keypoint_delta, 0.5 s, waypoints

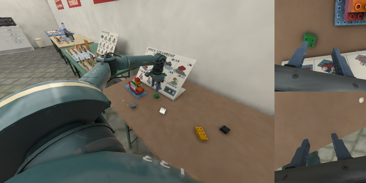R 461 373 -157, 0 100 0, 42 0 -91, 48. L 129 411 536, -1 100 -1, -34 0 94, 53. Base. Head 47 40. Camera 1256, 0 64 77, 100 0 0

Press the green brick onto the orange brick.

R500500500 L513533474502500501497500499 B500500500
